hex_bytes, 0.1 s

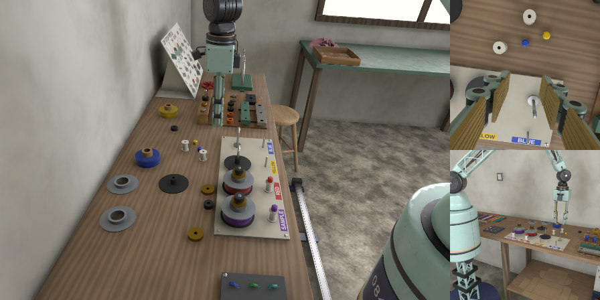R 4 467 926, 1 100 -1, 3 1 100, 49. Base. Camera 610, 3 55 84, 100 -6 0

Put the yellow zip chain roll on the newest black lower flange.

8BE8E6813800800800B84800800800
